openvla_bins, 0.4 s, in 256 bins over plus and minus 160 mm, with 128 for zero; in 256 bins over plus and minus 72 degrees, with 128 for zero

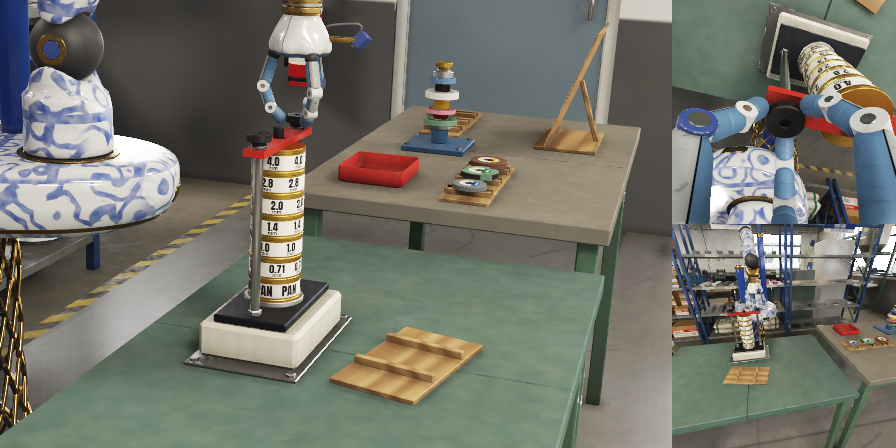R -58 -164 1674, -5 96 28, -54 21 -82, 32, tips 0 -23 147, 22 11 147, -20 13 147. Base. Camera 1384, 4 -96 -28

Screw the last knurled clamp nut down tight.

116 79 117 128 128 128 102 128 117 128 137 134 128 117 135 128 128 128 128
